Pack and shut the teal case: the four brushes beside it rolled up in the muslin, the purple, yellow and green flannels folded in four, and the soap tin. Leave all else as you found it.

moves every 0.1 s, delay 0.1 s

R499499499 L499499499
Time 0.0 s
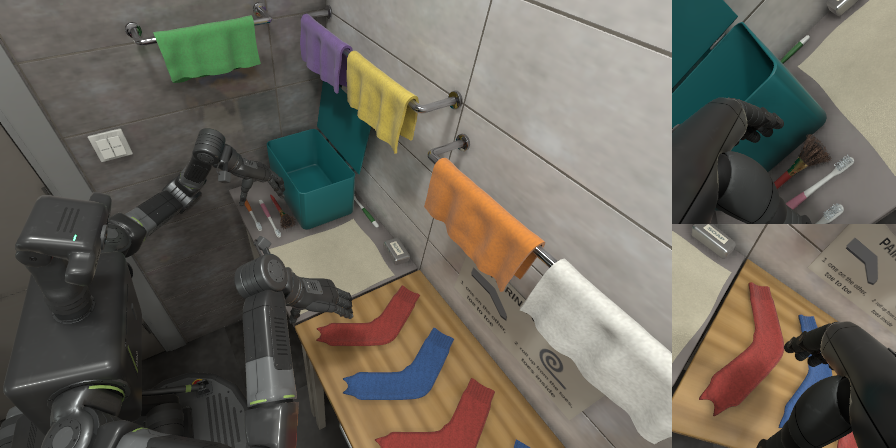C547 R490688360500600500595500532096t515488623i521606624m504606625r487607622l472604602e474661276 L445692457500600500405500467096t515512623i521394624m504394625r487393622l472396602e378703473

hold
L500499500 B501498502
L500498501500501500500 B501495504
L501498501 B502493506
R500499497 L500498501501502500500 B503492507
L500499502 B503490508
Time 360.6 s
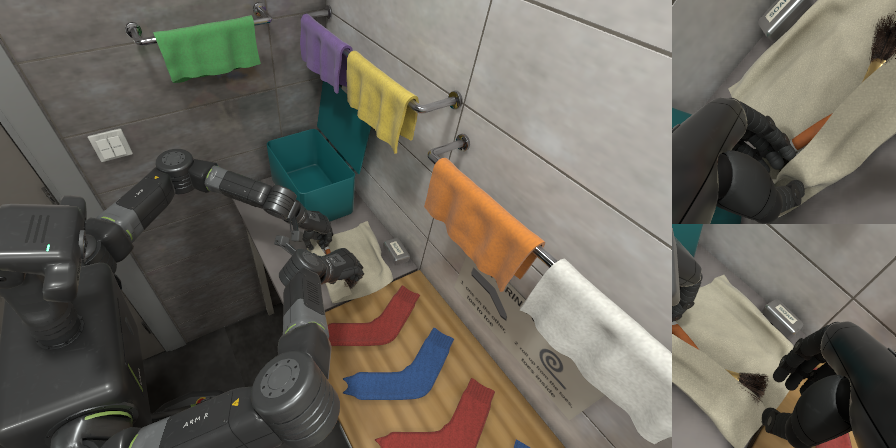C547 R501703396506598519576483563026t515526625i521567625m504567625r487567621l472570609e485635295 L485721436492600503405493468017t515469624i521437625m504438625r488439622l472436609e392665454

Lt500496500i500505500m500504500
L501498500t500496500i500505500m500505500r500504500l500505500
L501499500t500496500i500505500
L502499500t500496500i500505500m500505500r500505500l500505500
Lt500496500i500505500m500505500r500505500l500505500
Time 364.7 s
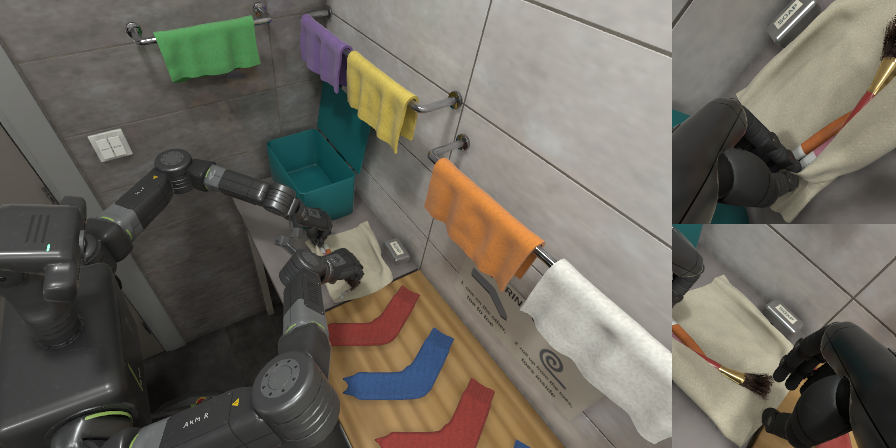C547 R501703396506598519576483563026t515526625i521567625m504567625r487567621l472570609e485635295 L486718437497600504405499469000t513460625i521451625m504450626r488453622l473451609e389665455

L501493503502500496500
L502495503501500495500t504483494i499509496
L503497504501500495500t504482494
L504499504502500495500e497499501
L505499504502500495500t504481493i499509496m501506497
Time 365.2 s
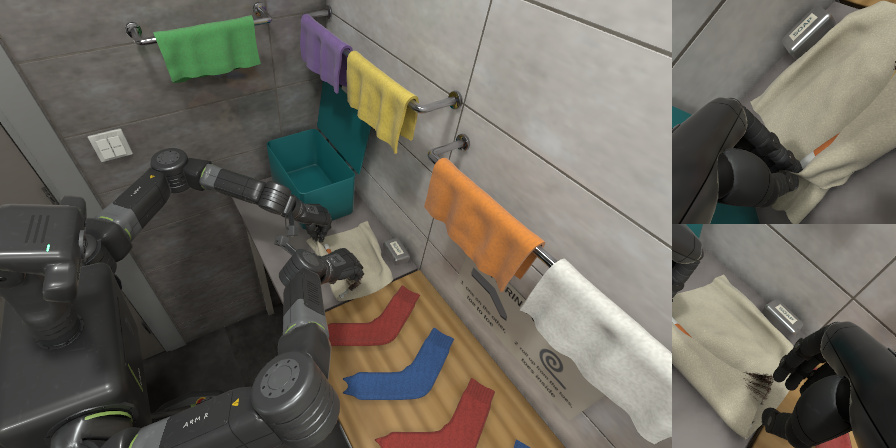C547 R501703396506598519576483563026t515526625i521567625m504567625r487567621l472570609e485635295 L488716440505600506405507469000t513461625i521452625m503451626r488453622l473451609e387665455

L505499504502500495500
L504499503t504480493
L502499502501500498500t504479492i498509496m501507497
L501499500i498510496
Lt504477491m501507496
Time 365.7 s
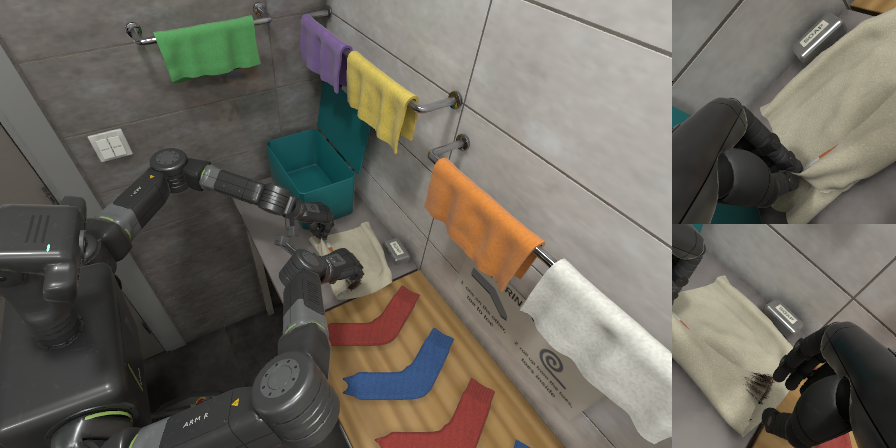C547 R501703396506598519576483563026t515526625i521567625m504567625r487567621l472570609e485635295 L490717442511599509406513469000t513461625i522453625m504451626r488453622l473451609e387666456

Li497510496
hold
Lt504477491
Lt505476491i498511495m500508496
hold
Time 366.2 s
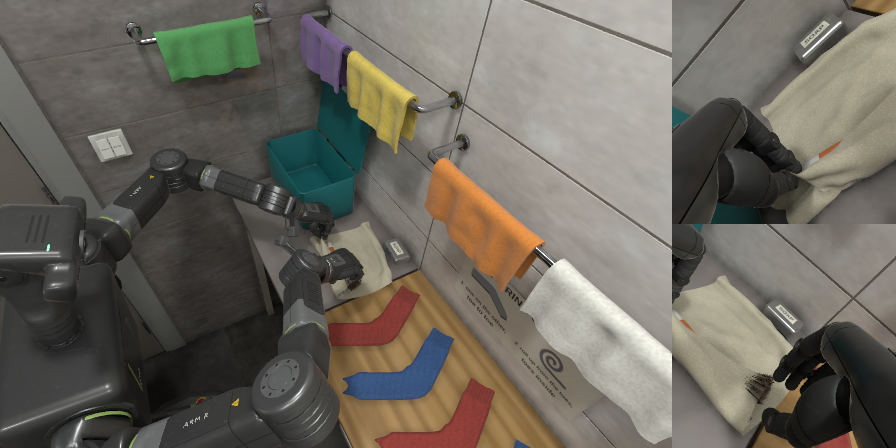C547 R501703396506598519576483563026t515526625i521567625m504567625r487567621l472570609e485635295 L490717442511599509406513469000t512460625i521452625m505450626r488453622l473451609e387666456

hold
hold
hold
hold
hold
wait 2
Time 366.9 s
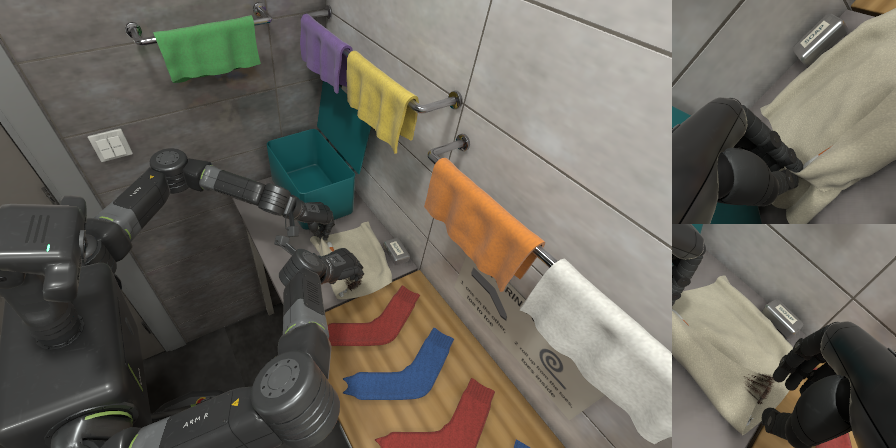C547 R501703396506598519576483563026t515526625i521567625m504567625r487567621l472570609e485635295 L490717442511599509406513469000t513460625i523452625m504450626r488453622l473451609e387666456

hold
hold
hold
hold
hold
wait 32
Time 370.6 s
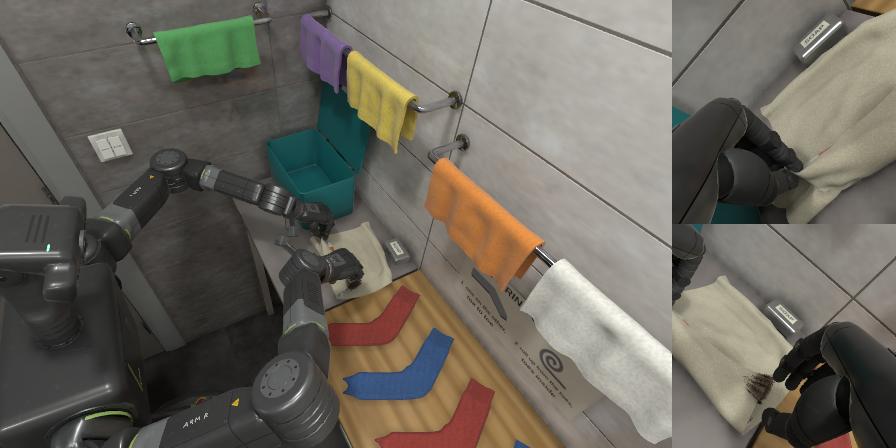C547 R501703396506598519576483563026t515526625i521567625m504567625r487567621l472570609e485635295 L490717442511599509406513469000t513460625i523452625m504450626r488453622l473451609e387666456

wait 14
L500500499
L501501499
L502502498500501499500
L503503498
L503504499
L504504499501500500500
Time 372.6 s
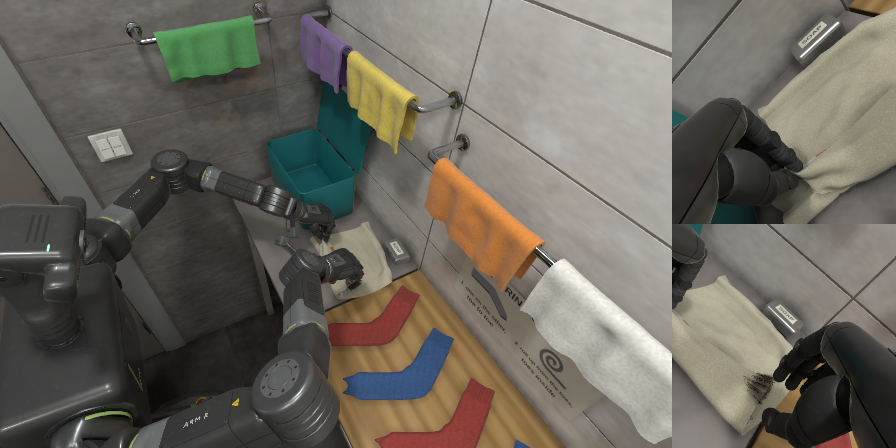C547 R501703396506598519576483563026t515526625i521567625m504567625r487567621l472570609e485635295 L491718442512599509406514470000t513460625i523452625m504450626r488453622l473451609e387667455

L503503498
L502502498
hold
hold
hold
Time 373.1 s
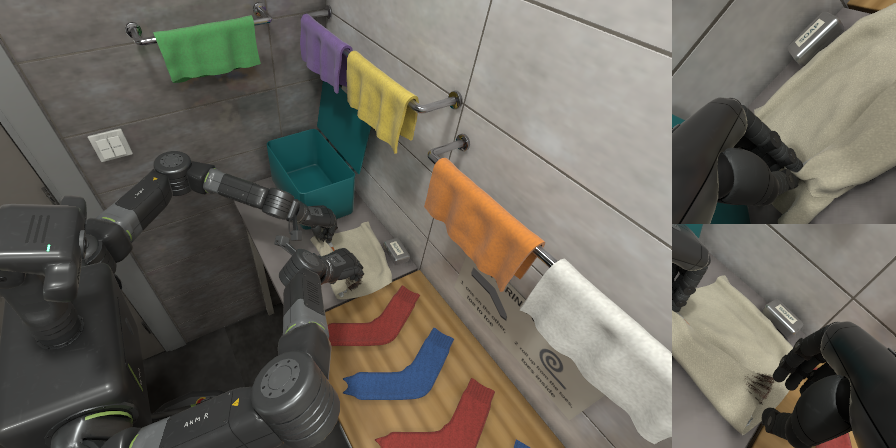C547 R501703396506598519576483563026t515526625i521567625m504567625r487567621l472570609e485635295 L493720442512599509406514470000t513460625i523452625m504450626r488453622l473451609e389668455

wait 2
Lt504478491i497511495
L501499499t504484494i497507497m501505497r500499500l500498500
L502498500t503497498i499496500m500497498r500492500l499493500
L502498500t502498499i499497500m500499499r500495500l499495500
L502498500t503505500i499491500m500493499r500492500l500492500
L502497500t503503500i499495500m500496500r500497500l501496500
L503492500t502508500i499490500m500492500r500493500l500494500
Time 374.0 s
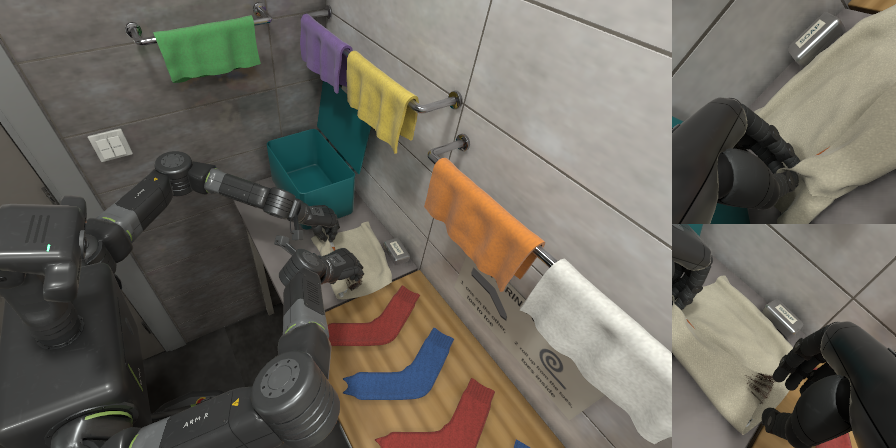C547 R501703396506598519576483563026t515526625i521567625m504567625r487567621l472570609e485635295 L494720442512599509406514470001t515461624i521445625m504445625r488445622l472443609e390668455

L503486501t500503500i500497500m500498500r500497500l500497500
L503482501t499507500i500494500m500494500r500493500l500493500
L503481501t499502500i500499500m500498500r500497500l500496500
L503483500t500507500i500494500m500493500r500492500l500492500
L502487500
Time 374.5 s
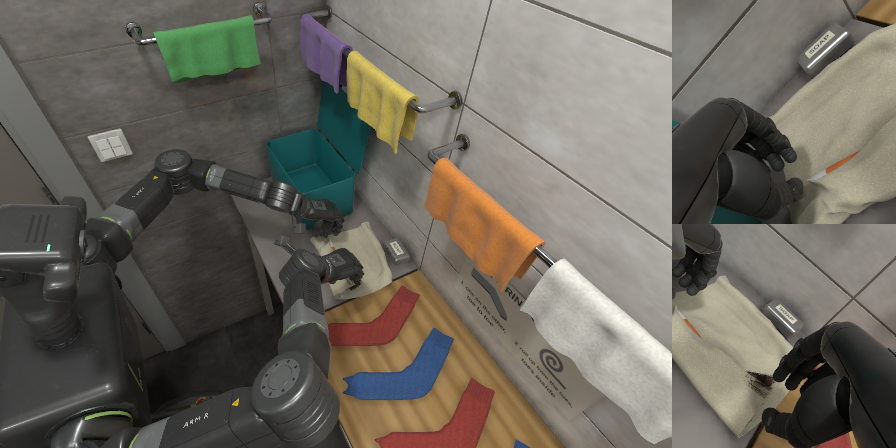C547 R501703396506598519576483563026t515526625i521567625m504567625r487567621l472570609e485635295 L495713443512599509406514470016t515468624i521438625m504438625r488438622l472436609e391665454

L501492499
hold
Li500499500
hold
hold
R507500502 L504499501500501501500
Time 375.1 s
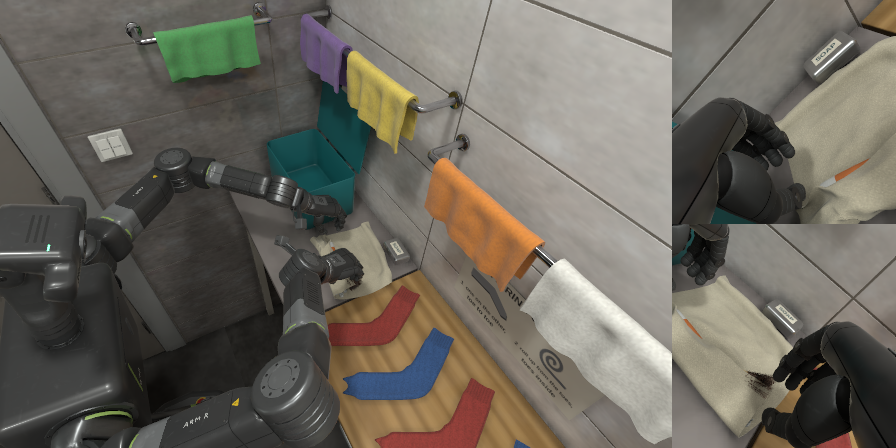C547 R501703396506598519576483563026t515526625i521567625m504567625r487567621l472570609e485635295 L496711443512599509406514470026t515473624i521433625m504433625r488432622l472431609e391664454

R515502507499500501500 L511499504499501502500
R526504512498500502500 L519499507499502503500
R533505516498500502500e499512519 L523499509499503503500e522496490
R537505517498500502500 L525499510499503504500
R536506517498500501500 L526499511499503504500
